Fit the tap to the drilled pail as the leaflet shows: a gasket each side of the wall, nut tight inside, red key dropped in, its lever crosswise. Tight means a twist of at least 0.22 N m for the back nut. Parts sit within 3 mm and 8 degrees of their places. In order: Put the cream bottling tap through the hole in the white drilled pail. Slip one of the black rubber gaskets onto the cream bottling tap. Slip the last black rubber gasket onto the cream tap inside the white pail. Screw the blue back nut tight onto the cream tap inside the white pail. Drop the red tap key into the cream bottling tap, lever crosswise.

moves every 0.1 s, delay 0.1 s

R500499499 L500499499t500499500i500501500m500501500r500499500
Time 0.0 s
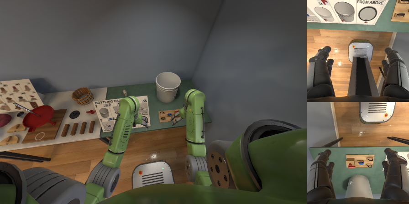C555 R549663327500600500401500485126t518426647i518574647m482574647r482426647e545627254 L470663316500600500599500515126t518574647i518426647m482426647r482574647e451625246

R498499503t500506500i500494500m500494500r500506500 L500501496500496500500t500494500i500506500m500506500r500494500
R495500509501500501500t500512500i500489500m500489500r500511500 L501503493500490499500t500488500i500512500m500512500r500488500
R489500520501501502500t500511500i500489500m500489500r500511500e500496516 L504507487499481498500t500489500i500512500m500512500r500488500e497501488
R484500532502502502500t500509499i500489499m500489499r500511499e499491526 L506511480499470497500t500491500i500511500m500511500r500489500e495500481
R479499541503504502500t500506500i500489500m500489500r500511500e498495535 L506512476499463497500t500494500i500511500m500511500r500489500e493506477
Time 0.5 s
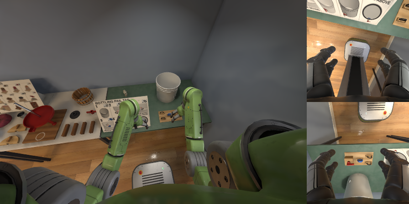C555 R546665334498600500401498486109t518438647i518562647m482562647r482438647e545627259 L471667312502600499593498537107t518562647i518438647m482438647r482562647e450628243

R476499546503505502500t500505500i500489500m500489500r500511500e496499541 L506512474499460497500t500495500i500511500m500511500r500489500e492509475
R475497548504507502500t500506500i500488500m500488500r500512500 L506511473498459496500t500495500i500511500m500511500r500489500
R474496548504508501500t500507500i500489500m500489500r500511500 L506509472498459496500t500493500i500511500m500511500r500489500
R473496548504509500500t500508500i500489500m500489500r500511500 L506508473499460496500t500492500i500511500m500511500r500489500
R471496547505510500500t500508500i500488500m500488500r500512500 L505507474499461496500t500491500i500512500m500512500r500488500
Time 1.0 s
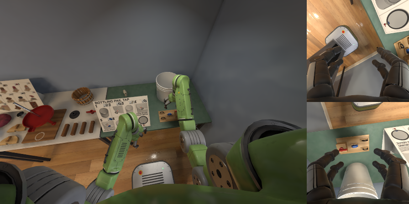C555 R533663360497600505400497497082t518448647i518545647m482545647r482455647e543624281 L475671297509600502541495591082t518552647i518454647m482454647r482546647e445631229

R469496545505510500500t500508500i500488500m500488500r500512500 L505506474499461496500t500491500i500505500m500505500r500495500
R467497544505510499500t500509500i500495500m500495500r500505500 L504505475499462496500t500491500i500505500m500505500r500495500
R464497542506509499500t500509500i500495500m500495500r500505500 L503503477500463496500t500492500i500504500m500504500r500496500
R462498539506507499500t500511500 L503502478500463495500t500500499i500502500m500502500r500498500
R460499536506504498500t500504499i500491498m500491498r500509498 L502502478500464495500t500491499i500517497m500517497r500483497
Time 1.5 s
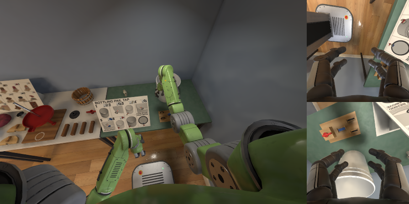C555 R515662384500599512401498515057t518461647i518534647m482534647r482466647e533618302 L478674285512599510470494595059t518539647i518464647m482464647r482536647e438636215

R458499534506501498500t500515497i500475493m500475493r500525493 L501501479501465496500t500497500i500501500m500501500r500499500
R461499529506499499500t500501500i500499500m500499500r500501500 L501500480501465496500t500495500
R468500521505498500500t500501501i500507502m500507502r500493502 L501499482502465496500i500493501m500493501r500507501
R479500513504498500500 L501498483503465496500e469491501
R490499506 L500498483503464496500e469490509
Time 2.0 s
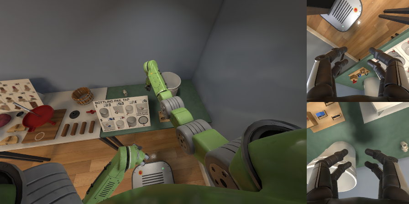C555 R495662400504598519401501516043t518468646i518528646m482528646r482472646e521606316 L478674274510597521417496555052t518535646i518466647m482466647r482534647e424635207

R497500501 L499498484503464496500e473493517
R500500500 L499497486504465497500e479496524
R501499500 L499497489503471498500e488497523
L500498492502480499500
L501499495501489499500
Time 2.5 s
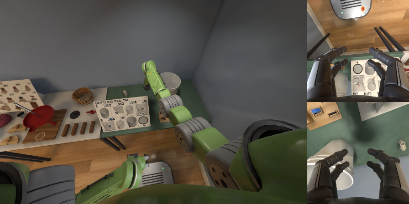C555 R493663402503598520401500515047t518468647i518531647m482531647r482469647e520604317 L477674268499595530400500497053t518534646i518466647m482466647r482534647e410633217

L501499497500495500500
hold
L500499499500500500500
hold
L501500499
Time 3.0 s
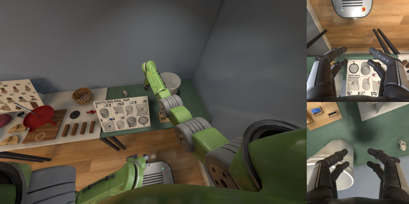C555 R493664402503598520401500515047t518468647i518531647m482531647r482468647e520604317 L477673267497595531400500490053t518534646i518466647m482466647r482534647e410633220

hold
hold
hold
R502498498 L501499498
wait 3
B503498503
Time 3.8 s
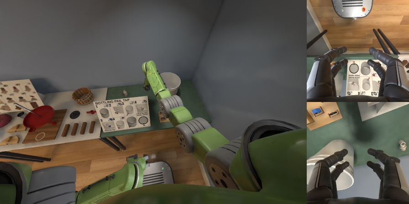C555 R494663401503598521401500515047t518468647i518531647m482531647r482468647e520605316 L477673267497595531400500490053t518534646i518466647m482466647r482534647e410633220

B510493512
B519487523
B529480534
B537475544
B544471552
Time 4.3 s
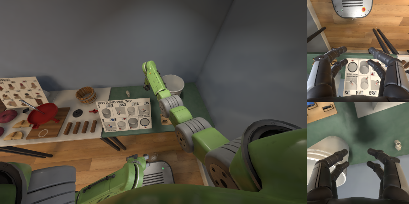C554 R494663403504598521401500515047t518468647i518531647m482531647r482468647e521605319 L477673268497595531400500490053t518534646i518466647m482466647r482534647e411633222

R501502502 B549468558
B553466562
L499500499 B554466564
B553467563
B551468560
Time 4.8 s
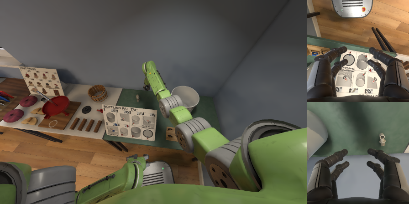C555 R493663401503598520401500515047t518468647i518531647m482531647r482468647e519605317 L476673267497595531400500490053t518534646i518466647m482466647r482534647e409633220

B547470555
B540473548
B532478539
B524484529
B515490517
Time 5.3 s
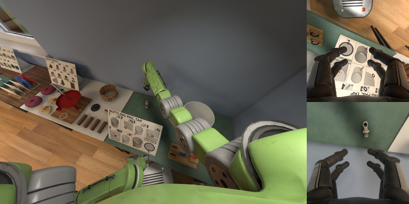C555 R493664400503598520401500515047t518468647i518531647m482531647r482468647e519605314 L477673266497595530400500490053t518534646i518466647m482466647r482534647e409633219

B505496506
hold
hold
hold
hold
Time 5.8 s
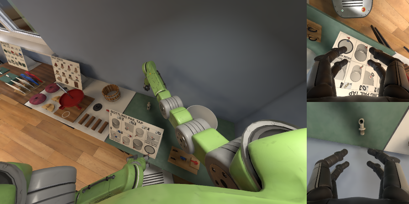C555 R494663401503598521401500515047t518468647i518532647m482532647r482468647e520605316 L477673267497595531400500490053t518534646i518466647m482466647r482534647e410633221

hold
hold
hold
hold
hold
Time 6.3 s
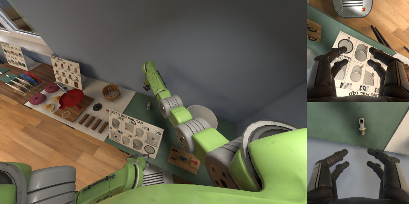C555 R494664401503598520401500515047t518468647i518532647m482532647r482468647e520605316 L477673267497595531400500490053t518534646i518466647m482466647r482534647e410633219

R501500498
R501505499e500504501 L501505499e501505498
R501512500e500511501 L501513500e501513499
R501519500e500518501 L501520500e501519499
R501524499e500521501 L501524499e500521499
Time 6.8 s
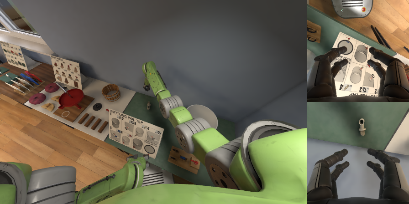C555 R494664401503598520401500515047t518468647i518532647m482532647r482468647e520605317 L477674267497595531400500490053t518534646i518466647m482466647r482534647e410633220

R501524499e500521500 L500525499e499522499
R500522499e500521501 L500523499e500522499
R500521498e500522501 L501521499e501522499
R501520498e500521501 L501521499e501522499
R501518499e500520501 L501519499e501521499
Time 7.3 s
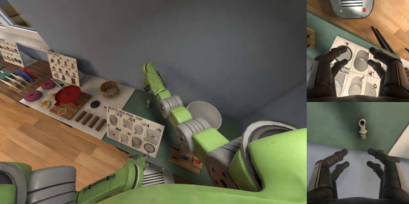C555 R494665401503598520401500515047t518468647i518532647m482532647r482468647e520605316 L477675267497595531400500490053t518534646i518466647m482466647r482534647e409633220

R501513499e500518501 L501513499e502520500
Re500509501
hold
hold
hold
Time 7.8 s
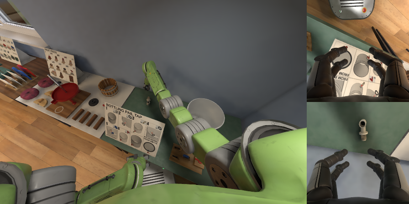C555 R494663401503598521401500515047t518468647i518532647m482532647r482468647e520605316 L477673267497595531400500490053t518534646i518466647m482466647r482534647e410633220

hold
R499505497500501500500
R498512493
R496523487501500501500
R494534482502499502500
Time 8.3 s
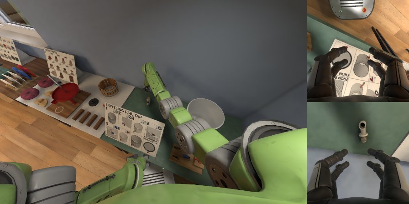C555 R493666400504598520401500516047t518468647i518532647m482532647r482468647e520606315 L477673267497595531400500490053t518534646i518466647m482466647r482534647e410633220

R493539480501496502500
R493538481500492502500
R495528486500493502500
R497516492500496501500
R499507496500498501500
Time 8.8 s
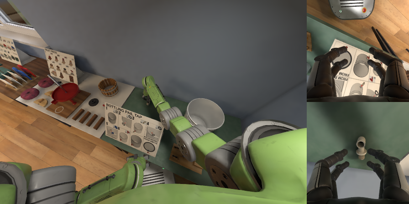C555 R489685391499598521400497508047t518468647i518532647m482532647r482468647e521618307 L477673267497595531400500490053t518534646i518466647m482466647r482534647e410633220

hold
R501500499500499500500
hold
hold
hold
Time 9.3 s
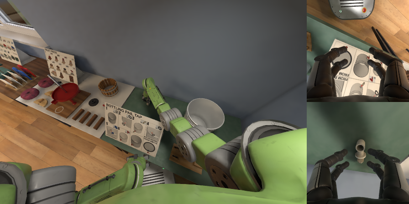C555 R489687390498598521400497505047t518468647i518532647m482532647r482468647e521619307 L477673267497595531400500490053t518534646i518466647m482466647r482534647e410633220

R499503498
R497508497
R495514496
R494518496499500501500
R496519496
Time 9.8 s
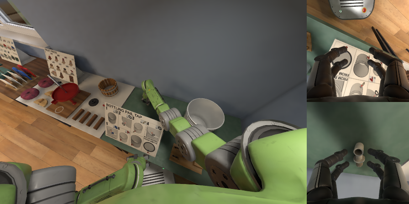C555 R487692389498598520400497505047t518468647i518532647m482532647r482468647e520619307 L477673267497595531400500490053t518534646i518466647m482466647r482534647e410633220

R498516498
R500511499
R500505499
R501502499
hold
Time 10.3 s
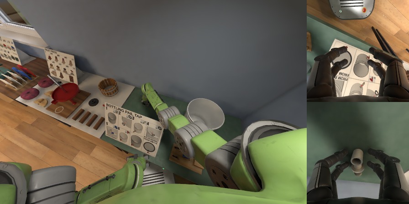C555 R486699389497598520400496505047t518468647i518532647m482532647r482468647e519617308 L477673267497595531400500490053t518534646i518466647m482466647r482534647e410633220

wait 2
Rt500506500i500494500m500494500r500506500
Rt500511500i500488500m500488500r500512500
Rt500512500i500488500m500488500r500512500
Rt500513500i500487500m500487500r500513500
Rt500503499i500495499m500495499r500505499
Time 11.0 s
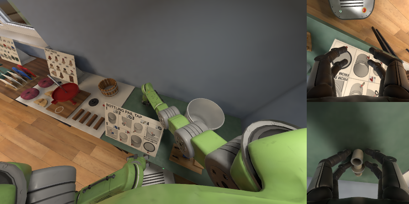C555 R486699389497598520400496505029t518478647i518523647m482523647r482477647e519617308 L477673267497595531400500490053t518534646i518466647m482466647r482534647e410633220

Rt500507497i500489496m500489496r500511496
Rt500511495i500483493m500484493r500516493
Rt500513495i500482493m500482493r500518493
R501498499t500512496i500484494
R501495499i500487495r500518493
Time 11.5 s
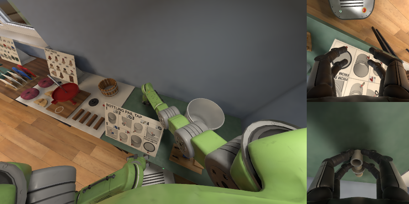C555 R486699389497598520400496505012t519486645i518513645m482516646r482484646e519617308 L477673267497595531400500490053t518534646i518466647m482466647r482534647e410633220

R500490498500498500500t500507498m500482493
R500482497500496500500
R499473495500491500500
R498464493499484500500
R497458490498478501500
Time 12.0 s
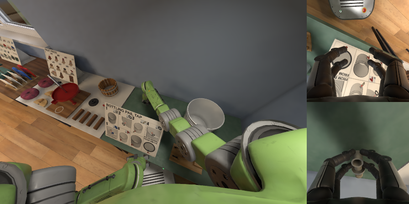C555 R486691388496598520400496498008t519488645i518512645m482515646r482484646e520620305 L477673267497595531400500490053t518534646i518466647m482466647r482534647e410633220

R496455487498473501500
R495454484499471500500
R493454481501470501500
R491456477502469502500
R490457474502470502500
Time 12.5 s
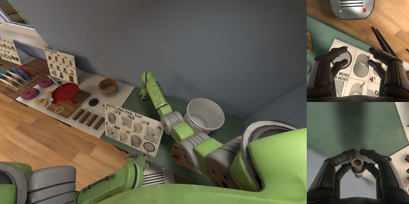C555 R482667380486598515414495450008t519488645i518512645m482515646r482484646e523619301 L477673267497595531400500490053t518534646i518466647m482466647r482534647e410633220

R489458471502471502500
R488459469502473502500
R487458468502475501500
R487456469501476500500
R487458471500478498500t499506497i501490496m501482492
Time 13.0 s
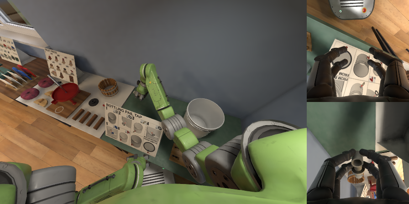C555 R476644364475596511450497413007t519489645i518511645m482515646r482484646e523616295 L477673267497595531400500490053t518534646i518466647m482466647r482534647e410633220

R488460474500481496500e493462493 Le500501500
R491468479500486496500e495461491 Le500502500
R495479486500491497500i501490496m501481492r501518492e497472494 Le500502500
R498489493500495498500e498484498 Le501502500
R499494497e499491499 Le501502500
